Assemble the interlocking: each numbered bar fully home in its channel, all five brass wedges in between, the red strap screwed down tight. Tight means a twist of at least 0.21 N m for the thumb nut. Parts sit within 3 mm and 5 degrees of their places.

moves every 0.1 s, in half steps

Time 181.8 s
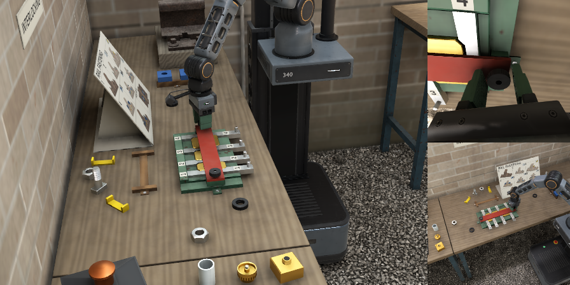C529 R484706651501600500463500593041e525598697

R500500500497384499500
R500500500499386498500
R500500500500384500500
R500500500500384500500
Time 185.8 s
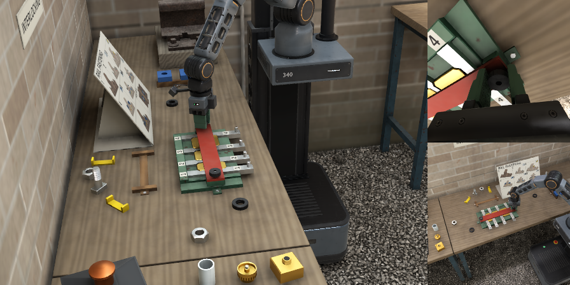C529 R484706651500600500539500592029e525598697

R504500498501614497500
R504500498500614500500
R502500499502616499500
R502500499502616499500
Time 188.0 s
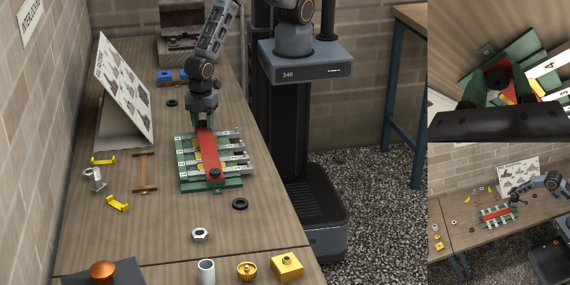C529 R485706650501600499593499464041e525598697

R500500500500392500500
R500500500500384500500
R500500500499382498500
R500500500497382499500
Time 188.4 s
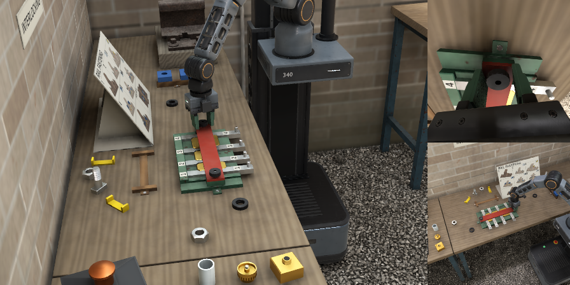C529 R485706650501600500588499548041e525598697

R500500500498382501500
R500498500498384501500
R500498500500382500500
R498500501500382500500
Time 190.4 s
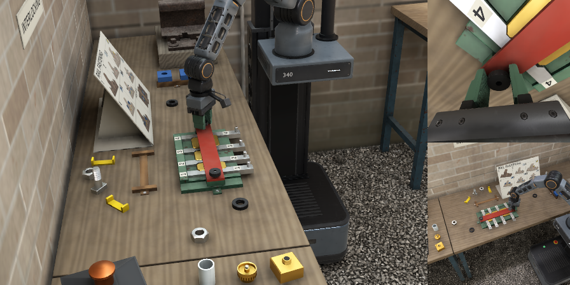C529 R485706650501600499452500413030e525598697

R500500500
hold
R500500500500506500500
R500500500500530500500
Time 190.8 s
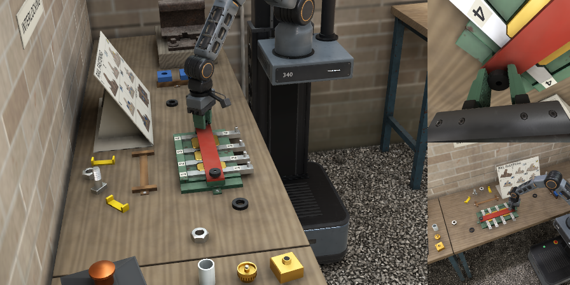C529 R485706650501600499451500413029e525598697

R500500500502562499500
R500500500502590499500
R500500500502606499500
R501500502502614499500
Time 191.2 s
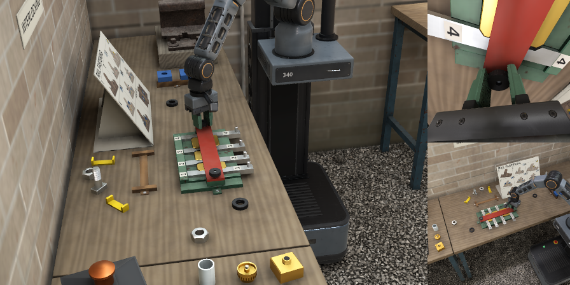C529 R484706650501600499416500445029e525598697

R501500502502618499500
R501500502504616498500
R501500502504618498500
R503500501502618499500
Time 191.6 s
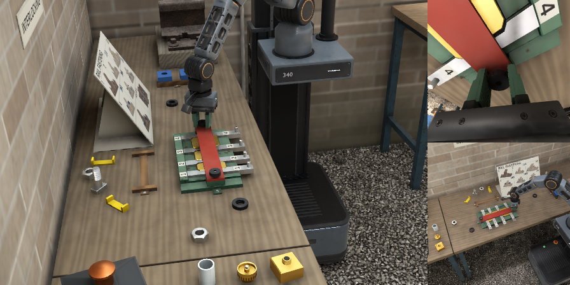C529 R484706650500600499407500536029e525598697

R503500501502616499500
R503500501501618497500
R503500501501616497500
R503500501501618497500
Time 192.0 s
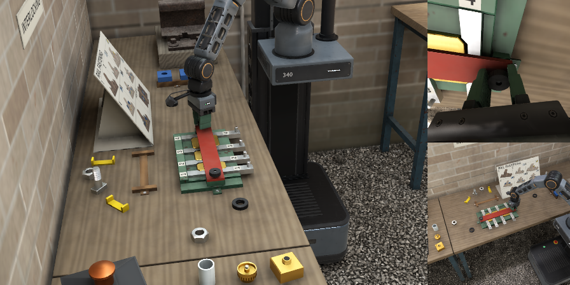C529 R484706650500600499455501589029e525598697

R503500501501616497500
R504500500502616499500
R504500498502616499500
R504500498502618499500
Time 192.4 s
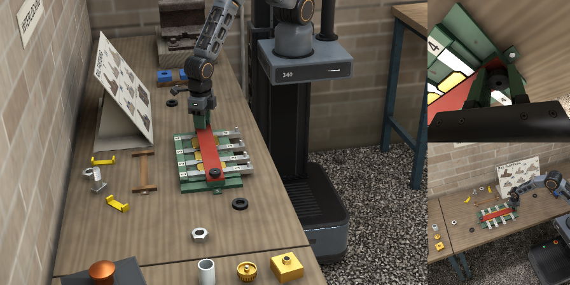C529 R484706651500600499546500589029e525598697

R504500498502616499500
R502500499502616499500
R502500499502618499500
R502500499502618499500
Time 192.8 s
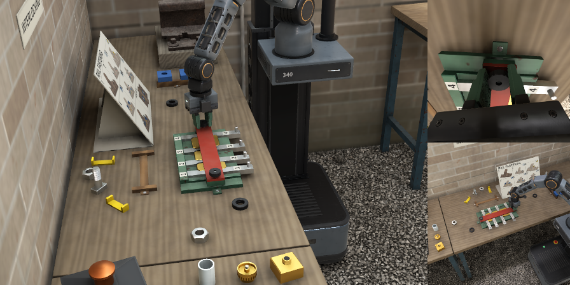C529 R484706651500600499597500525029e525598697

R501500497502614499500
R501500497501596497500
R501500497501572497500
R501500497499542498500
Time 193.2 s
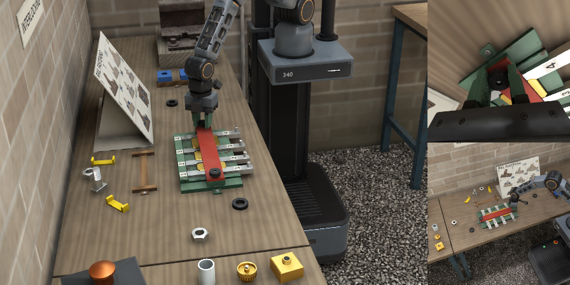C529 R484706651500600500591500458029e525598697

R501500497499516498500
hold
hold
R501500497499500498512
hold
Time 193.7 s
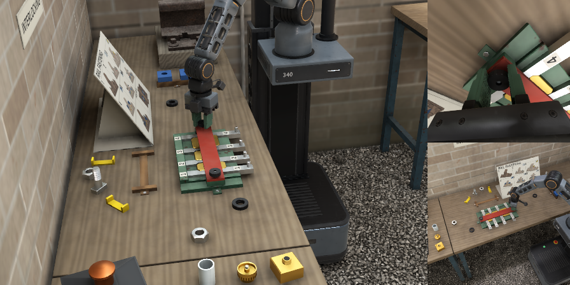C529 R484706651500600500587500451029e525598697

hold
hold
R500500500500494500500
R500500500500468500500
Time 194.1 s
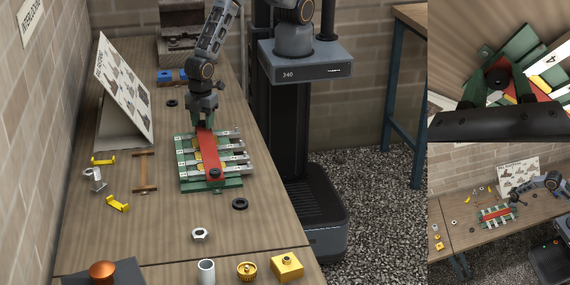C529 R485706650501600499587499451041e525598697

R500500500500438500500
R500500500500412500500
R500500500500394500500
R500500500499384498500
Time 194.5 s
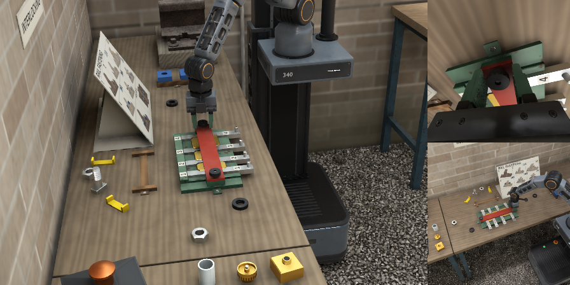C529 R485706650501600500600499508041e525598697

R500500500499384498500
R500500500498384501500
R500500500498382501500
R500498500500382500500
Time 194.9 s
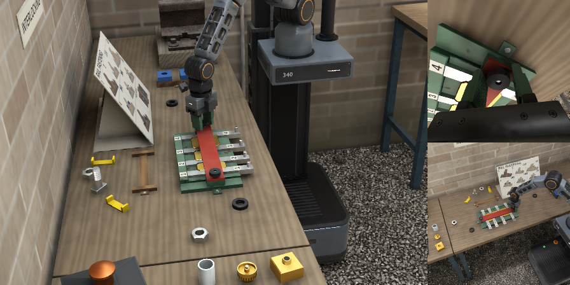C529 R485707650501600499560500580041e525598697

R500500500500384500500
R500500500499384498500
R500500500499384498500
R500500500500384500500
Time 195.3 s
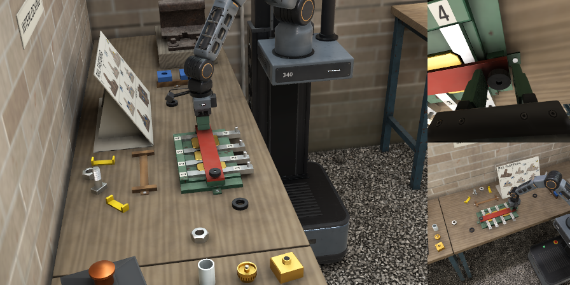C529 R484706650501600500480500598041e525598697

R500500500498384501500
R500500500498384501500
R500500500500382500500
R500500500500384500500
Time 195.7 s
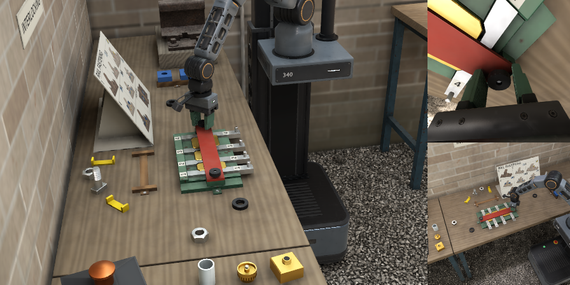C529 R484706651501600500414501550041e525598697

R500500500499386498500
R501500502499384498500
R500500500500384500500
R500500500498382501500
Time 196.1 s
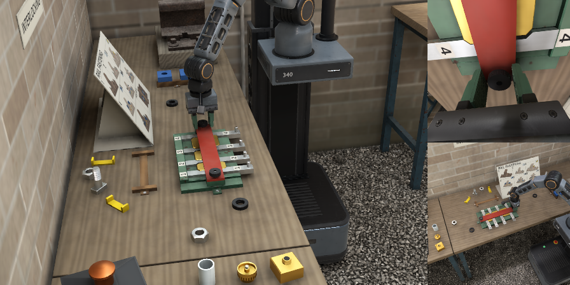C529 R485707651501600500404501471041e525598697

R500498500498386501500
R500498500500404500500
R500500500500426500460
R500502500500458500500
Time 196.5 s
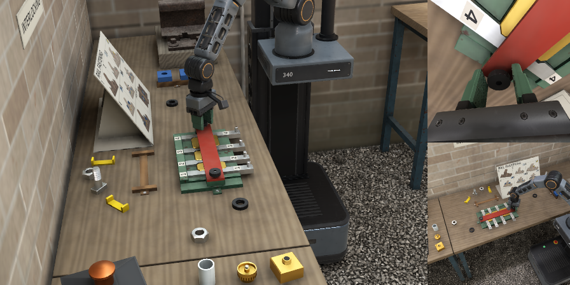C529 R485706650501600500446500416041e525598697

hold
hold
hold
hold
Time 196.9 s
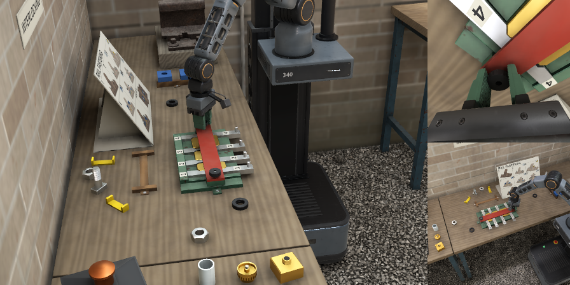C529 R484707651501600500451500413029e525598697

R500500500500506500500
R500500500500530500500
R500500500500560500500
R500500500500588500500
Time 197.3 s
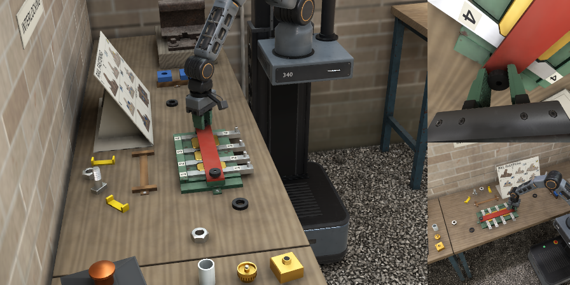C529 R484707651501600500440500420029e525598697

R500500500500608500500
R500500500502616499500
R502500499502618499500
R502500499502618499500
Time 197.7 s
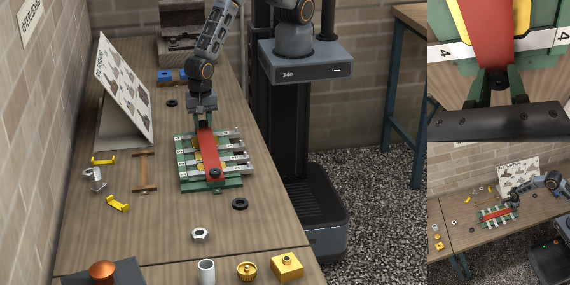C529 R484707650501600499400501495029e525598697

R503500501502616499500
R503500501502616499500
R503500501502618499500
R503500501502616499500
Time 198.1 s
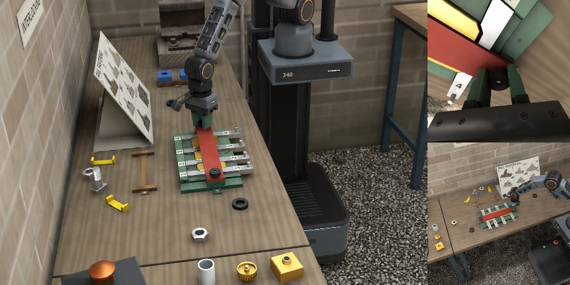C529 R484707651500600499422501563029e525598697

R503500501502616499500
R503500501502616499500
R502500499501616497500
R502500499501616497500
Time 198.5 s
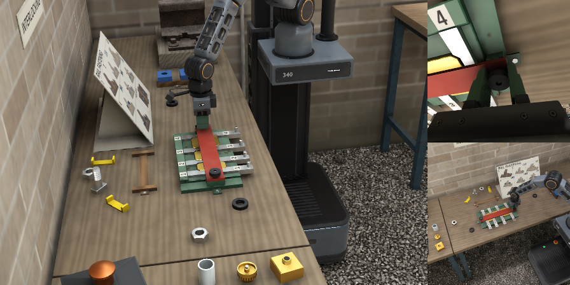C529 R484707651500600499506501600029e525598697

R502500499502616499500
R502500499502616499500
R502500499502614499500
R502500499502596499500
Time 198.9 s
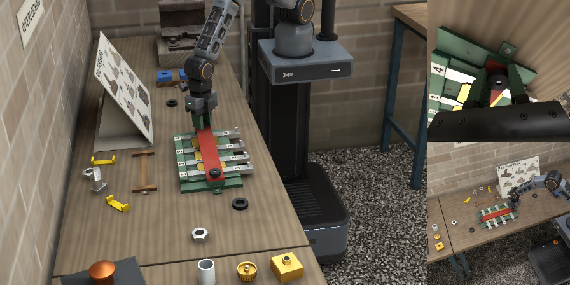C529 R484707651500600499577500564029e525598697

R502500499502574499500
R502500499502542499500
hold
hold
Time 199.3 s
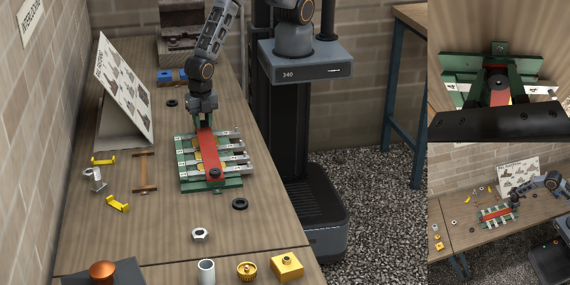C529 R484707651500600500594500535029e525598697

hold
R502500499499502498515
hold
hold
hold
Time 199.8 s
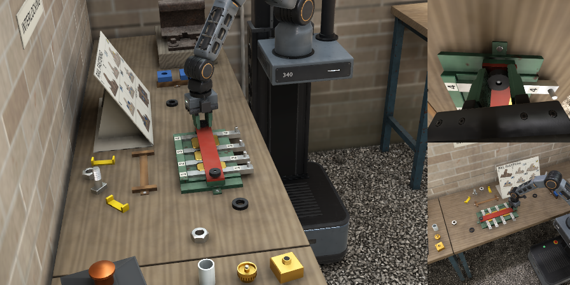C529 R484707651501600499594500534029e525598697

hold
hold
hold
hold
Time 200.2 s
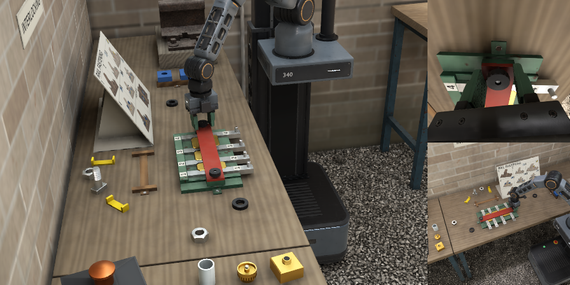C529 R485707651501600499594499534044e525598697

R500490500
R500472500
R499450513
R498432533
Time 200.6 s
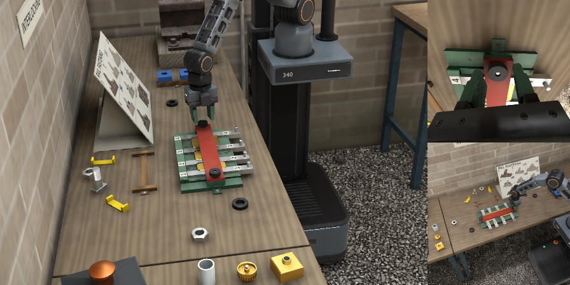C529 R484700652501600499594499534044e526595699

R496432564500500500516
R494442595
R493454615
R494458623
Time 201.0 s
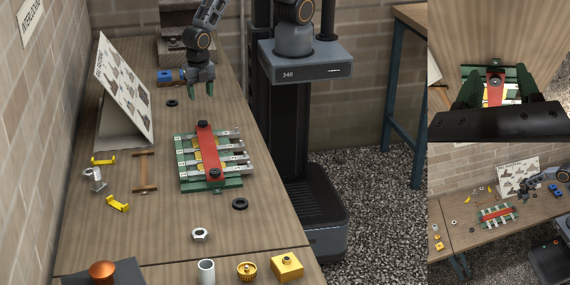C529 R483688672501600499594499534057e530582711

R494460623
R493460621
R492464613
R494468595
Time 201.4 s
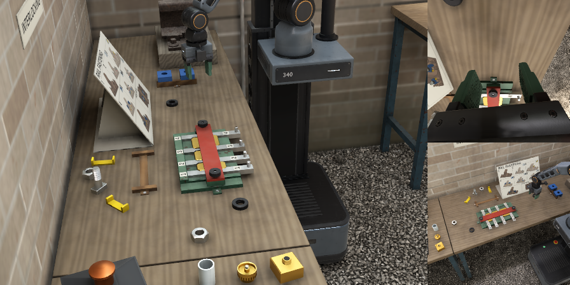C529 R482680696501600499594500534060e535573726

R495476573
R497482551
R497492529
R498496512
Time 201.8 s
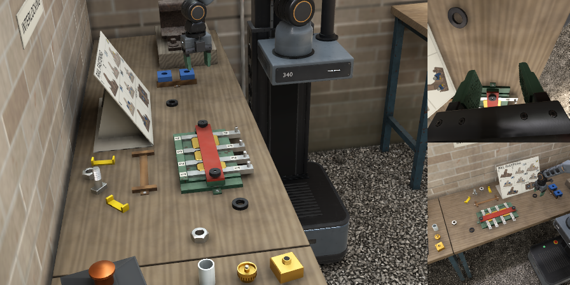C529 R481677706501600499594499534060e538570732

hold
R500500500
hold
hold
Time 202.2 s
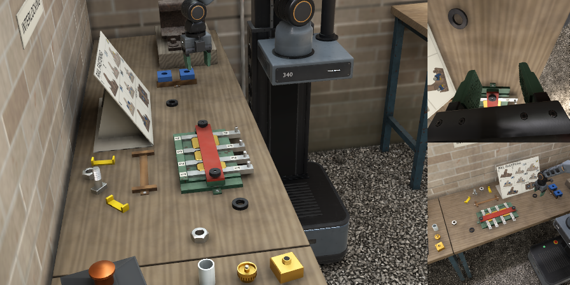C529 R481677706501600499594499534060e538570732

hold
hold
hold
hold
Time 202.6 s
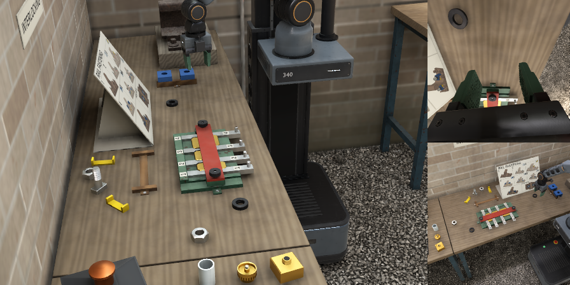C529 R481677706501600499594499534060e538570732

done
